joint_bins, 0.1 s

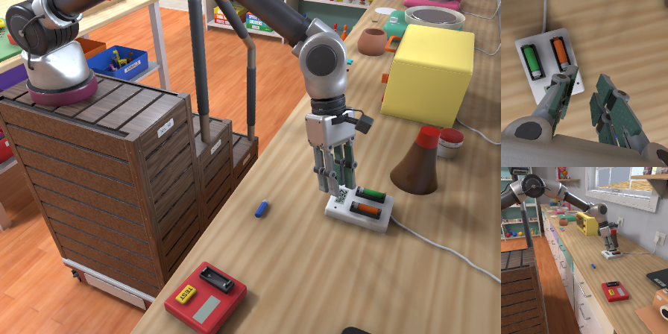R joints -92 58 62 -17 45 45, 343 731 879, 19 29 -94, 84 -54 1, 30. Camera 960 822 1398, -71 -32 -63, -42 91 0

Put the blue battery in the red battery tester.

127 123 141 116 130 162 68
